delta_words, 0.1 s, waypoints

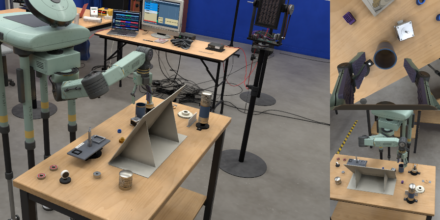R -58 778 1813, 0 100 0, -88 0 -48, 76. Base. Camera 1752, 3 41 91, 100 -8 0

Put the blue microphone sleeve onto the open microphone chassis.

R down 1 away 1 tipaway 0 B500500500
